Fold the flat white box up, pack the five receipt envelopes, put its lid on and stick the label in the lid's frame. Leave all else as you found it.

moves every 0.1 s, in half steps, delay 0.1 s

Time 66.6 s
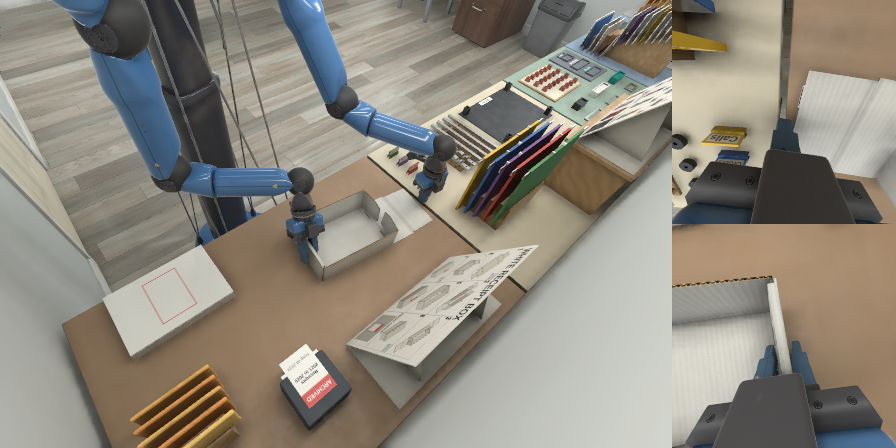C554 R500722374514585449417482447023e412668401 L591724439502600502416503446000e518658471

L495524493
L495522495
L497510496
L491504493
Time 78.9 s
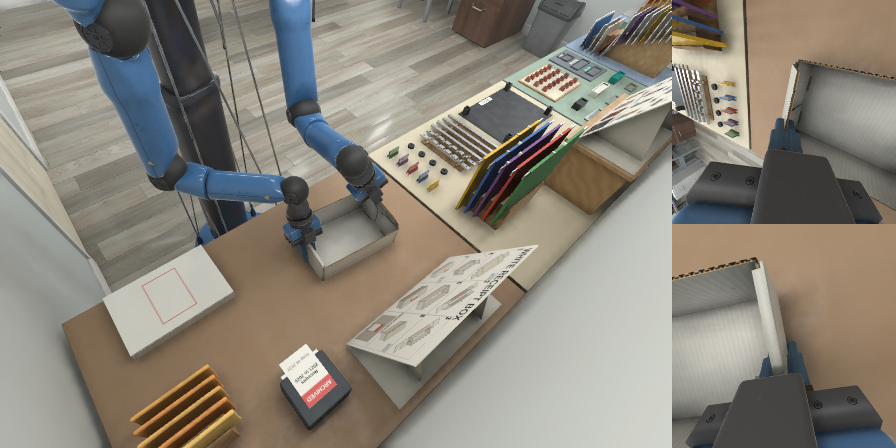C554 R500725378519595473417501445014e410668402 L547693410541587527427549452002e490664464

L509504503495502505518
L524500515485502510500
L542498526474504514523
L556496534468504515500
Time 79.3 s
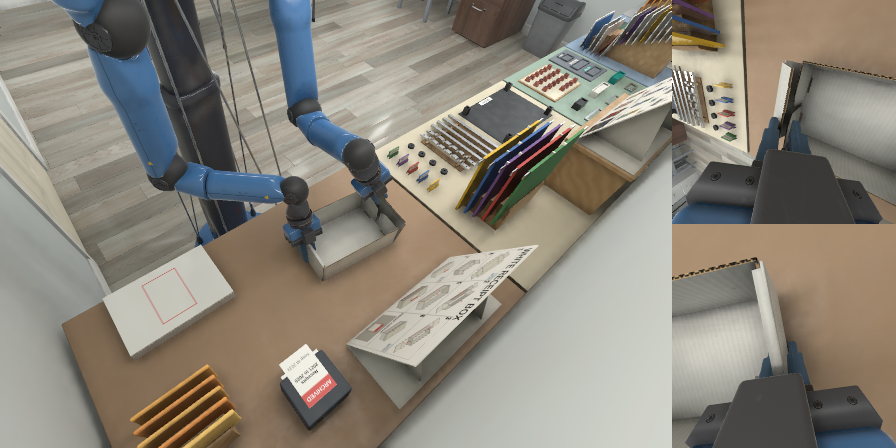C554 R500725378519595473417501445014e410668402 L551693414535592517424539448026e492665468

L562496535466504515504
L562496537468504517500
L562496537468506517500
L562498535471506521500
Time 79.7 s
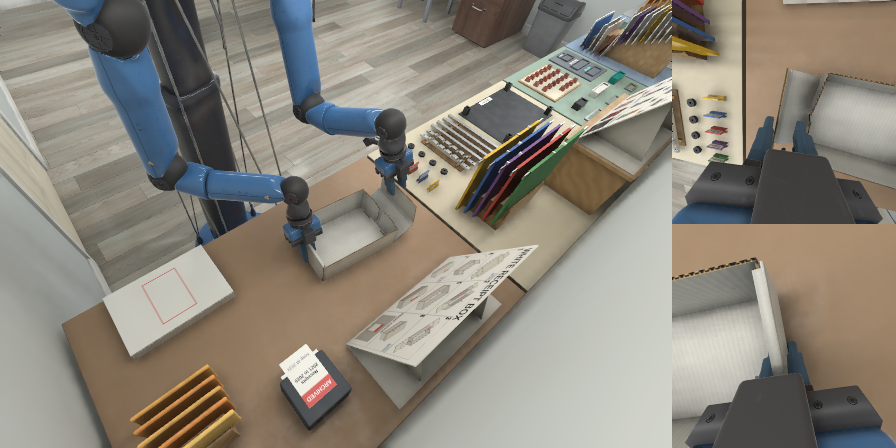C554 R500725378519595473417501445014e410668402 L565692422523597492419515444030e495666474

L560500536473508524500
L555502530478508526500
L546506525481508525500
L526506514489504518500
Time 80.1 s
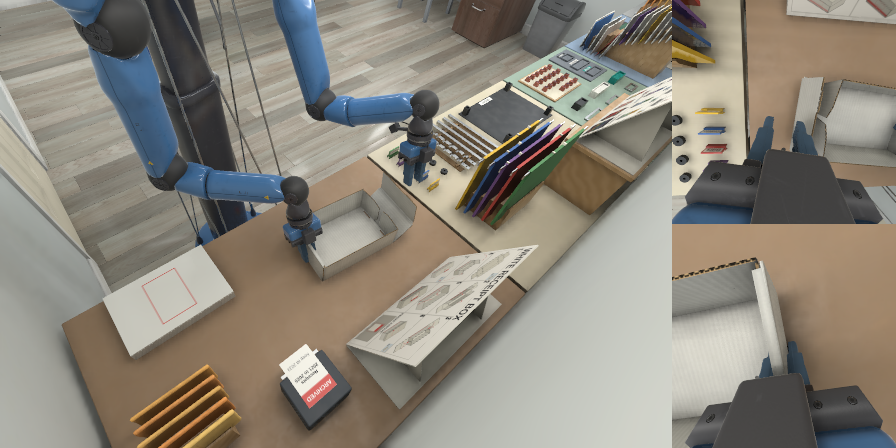C554 R500725378518595473417501445014e410668402 L576692429504596474415489449030e506663476

hold
hold
hold
hold
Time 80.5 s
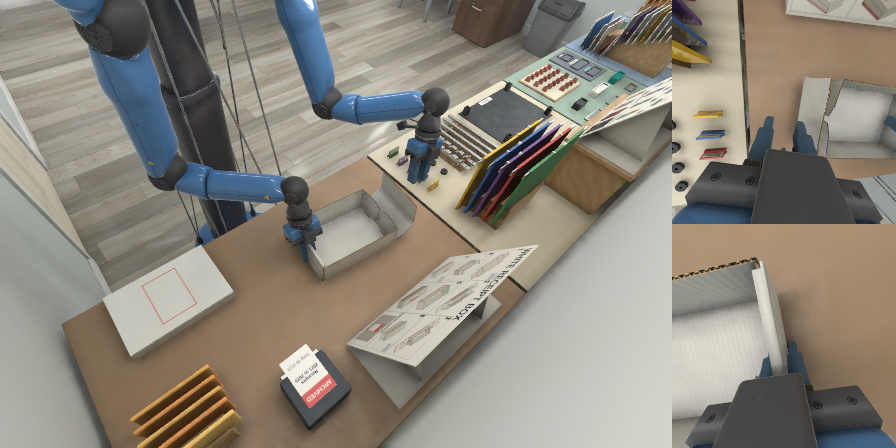C554 R500725378519595473417501445014e410668402 L577692430501596472415486449030e508663476

hold
L501538496504502514503
L497572492508504527512
L492580489506504529500
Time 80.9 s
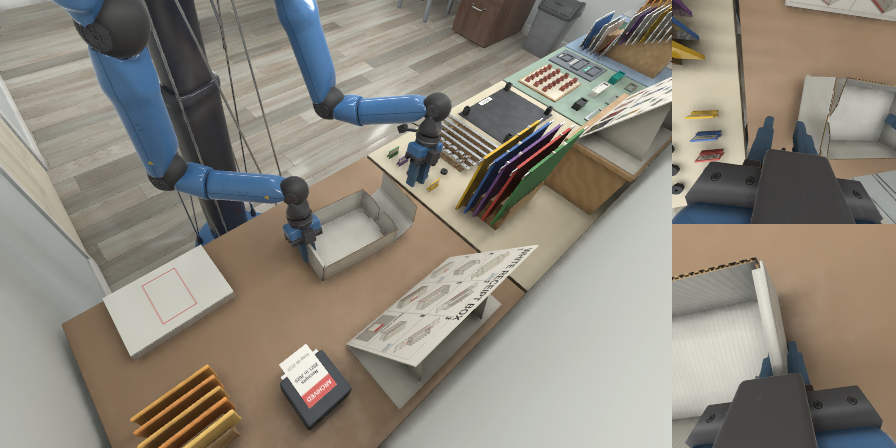C554 R500725378519595473417501445014e410668402 L576697430494596474416481450030e509662475

L484568486504502526516
L475550481503502520500
L466530477498502514518
L459508470494500511500
